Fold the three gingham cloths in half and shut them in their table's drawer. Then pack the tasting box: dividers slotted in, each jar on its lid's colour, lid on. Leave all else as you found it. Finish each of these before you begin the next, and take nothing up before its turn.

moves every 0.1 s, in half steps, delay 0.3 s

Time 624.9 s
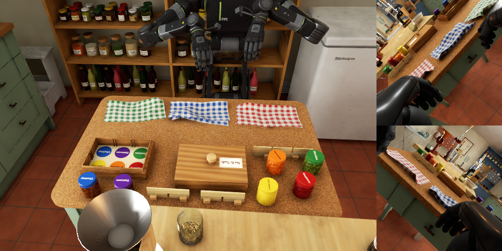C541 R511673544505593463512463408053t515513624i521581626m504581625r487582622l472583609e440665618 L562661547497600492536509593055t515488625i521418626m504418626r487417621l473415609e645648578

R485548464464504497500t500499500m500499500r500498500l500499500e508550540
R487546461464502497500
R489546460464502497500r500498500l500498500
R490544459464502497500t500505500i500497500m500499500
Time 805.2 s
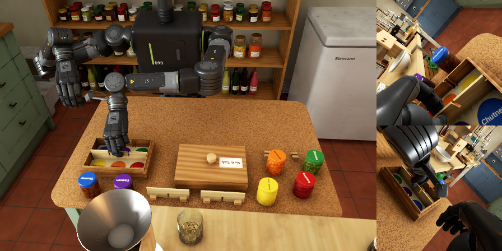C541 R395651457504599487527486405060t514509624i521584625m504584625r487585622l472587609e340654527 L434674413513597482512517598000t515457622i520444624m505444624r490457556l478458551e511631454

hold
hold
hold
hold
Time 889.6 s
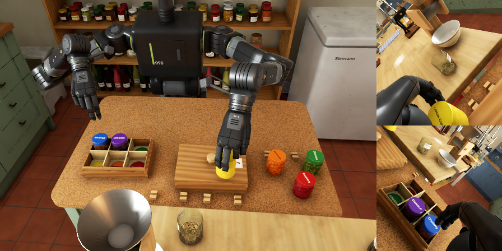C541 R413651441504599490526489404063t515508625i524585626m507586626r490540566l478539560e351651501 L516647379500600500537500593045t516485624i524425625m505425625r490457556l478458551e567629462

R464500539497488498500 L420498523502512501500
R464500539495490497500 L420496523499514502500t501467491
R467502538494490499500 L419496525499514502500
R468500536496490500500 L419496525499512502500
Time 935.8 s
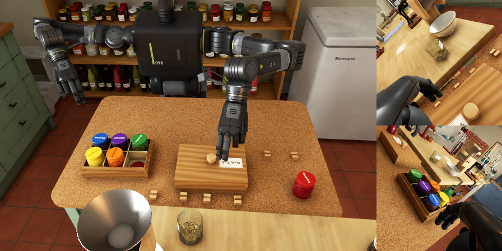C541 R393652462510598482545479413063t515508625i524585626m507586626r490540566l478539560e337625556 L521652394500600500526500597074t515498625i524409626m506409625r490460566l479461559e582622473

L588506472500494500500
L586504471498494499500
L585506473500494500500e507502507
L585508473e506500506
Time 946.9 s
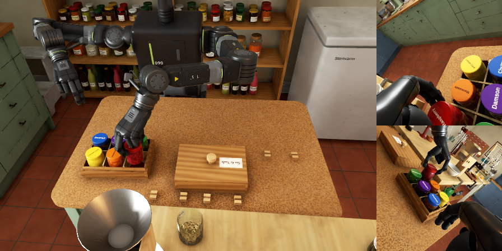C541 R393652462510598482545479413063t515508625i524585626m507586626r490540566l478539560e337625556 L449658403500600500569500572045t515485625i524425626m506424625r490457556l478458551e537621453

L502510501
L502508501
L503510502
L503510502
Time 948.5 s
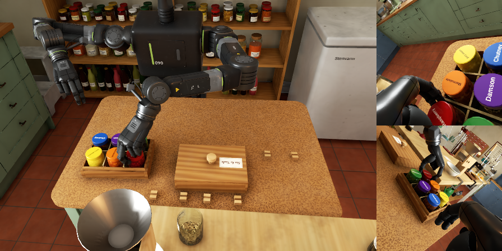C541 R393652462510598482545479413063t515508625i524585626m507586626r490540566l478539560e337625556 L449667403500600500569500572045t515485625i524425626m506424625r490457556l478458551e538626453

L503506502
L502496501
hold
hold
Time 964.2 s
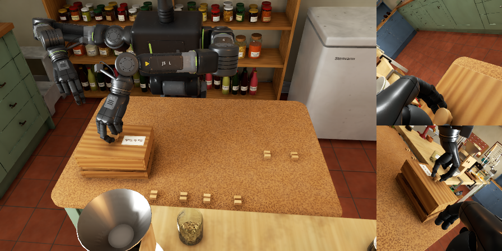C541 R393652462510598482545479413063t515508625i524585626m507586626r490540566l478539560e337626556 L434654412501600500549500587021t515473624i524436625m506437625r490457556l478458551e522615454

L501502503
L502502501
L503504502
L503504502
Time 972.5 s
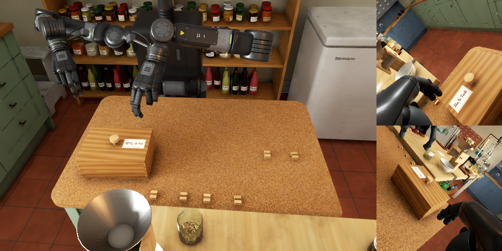C541 R391646467508598482537481409089t515495625i524598626m506599626r490540566l478539560e339619562 L462636426499600496542504591080t515501624i524406626m507405626r490460566l478460560e550607460

R499488509501504503500 L566490534499494502500e559504527
R502488508502504501500t500498499i500502499m500503499 L566490534499494502500t500503500i500497500m500496500
R502488508502504501500i500501500 L566492534499494502500
R499488509500504500500t500497499i500502499m500502499 L569494533500494500500t501503499i500498499m500496499
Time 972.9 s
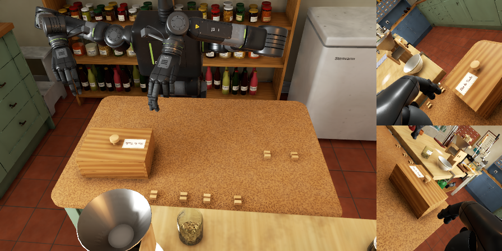C541 R391644468507598483534481408093t515493624i524601626m506601626r490540566l478539560e339617564 L474634432499600494539506592088t515505624i524401626m506402626r490460566l478460560e561606465

R499488509500504500500 L569494533500494500500
R499488509500504500500i500502499m500502500 L570494535499494502500t500503499i500497499m500497500
R500488507502504501500t500499500 L570496535497494501500
R500490507t500499500i500502500m500502501 L564496530t500503499i500494498m500498500
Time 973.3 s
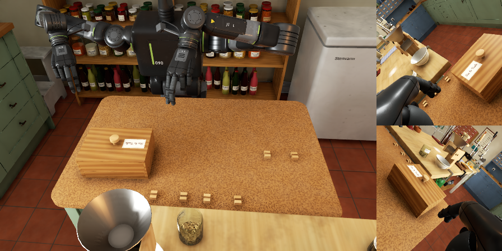C541 R391642469506598483532482407096t515491624i524603625m506604625r490540566l478539560e340616565 L486633438498600493535507593095t515508624i524398626m506398626r490460566l478460560e573607471

R501492506m500501500 L552498526500496500500
R500494504500502500500 L534498517t500501500m500499500
L516500508500498500500
hold
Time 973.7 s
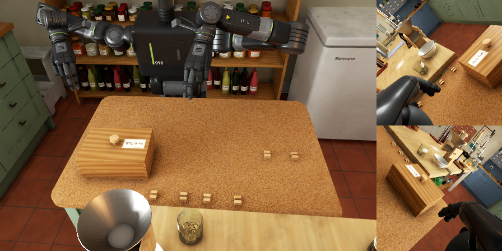C541 R390640471505598484530483406096t515488623i524606624m506606625r490540566l478539560e340615566 L499632444497600491531509595096t515511623i524396625m506395625r490460566l478460560e584610478

hold
hold
hold
hold
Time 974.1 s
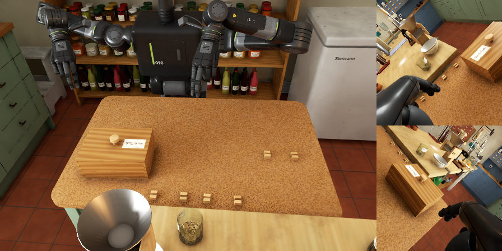C541 R390640471505598483529483406096t515488623i524606624m506606625r490540566l478539560e341614567 L503632446497600491530509595096t515512623i524396625m506394625r490460566l478460560e587611481

R500498500 L501500498
hold
hold
hold
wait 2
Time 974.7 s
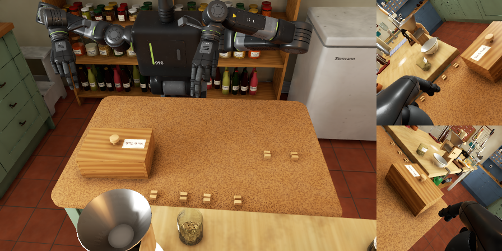C541 R390640471505598483529483406096t515488623i524606624m506606625r490540566l478539560e341614567 L503632446497600491530509595096t515512623i524396625m506394625r490460566l478460560e587611481

hold
hold
hold
hold
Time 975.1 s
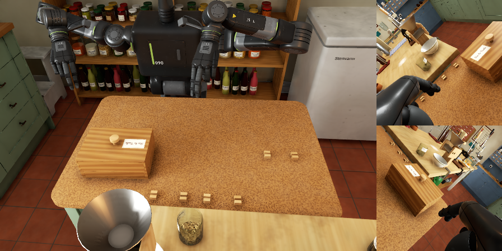C541 R390640471505598483529483406096t515488623i524606624m506606625r490540566l478539560e341614567 L503632446497600491530509595096t515512623i524396625m506394625r490460566l478460560e587611481

hold
hold
hold
hold
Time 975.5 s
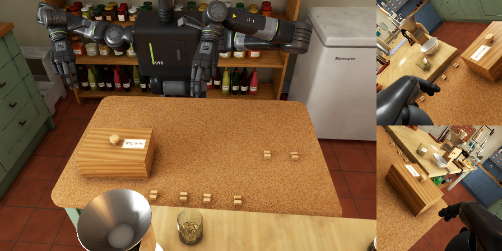C541 R390640471505598483529483406096t515488623i524606624m506606625r490540566l478539560e341614567 L503632446497600491530509595096t515512623i524396625m506394625r490460566l478460560e587611481

done
